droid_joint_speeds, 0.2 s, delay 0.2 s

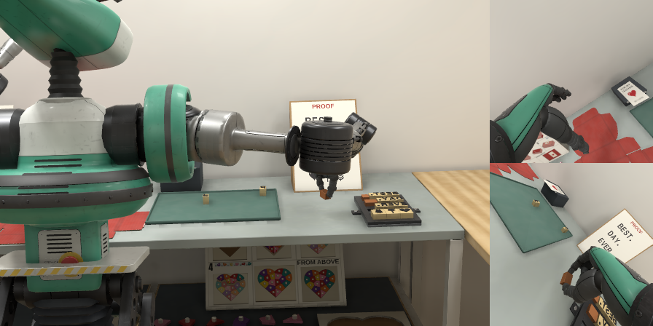R joints 107 115 -101 100 121 -52 -54, 393 -544 72, 14 4 -99, 89 43 14, 11, tips 15 28 124, 16 63 125, 7 44 63, -10 42 57, -22 41 51. L joints 115 15 -55 73 59 -108 46, 587 51 400, 0 0 -100, -100 0 0, 96, tips 15 12 123, 21 -106 124, 4 -106 125, -13 -107 122, -28 -104 102. Torso joints 184. Base. Camera -1196 -366 551, 97 2 -25, 1 -100 -4

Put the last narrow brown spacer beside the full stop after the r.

[-0.05, 0.00, -0.07, -0.30, -0.04, 0.41, 0.25, 1.00, 0.000, 0.000, 0.000, 0.000, 0.000, 0.000, 0.000, 0.000, 0.000, 0.000, 0.000, 0.000, 0.000, 0.000, 0.000, 0.00, 0.00, 0.00, -0.01, 0.00, 0.00, 0.00, 0.00, 0.000, 0.000, 0.000, 0.000, 0.000, 0.000, 0.000, 0.000, 0.000, 0.000, 0.000, 0.000, 0.000, 0.000, 0.000, 0.000, 0.000, 0.000, 0.00]
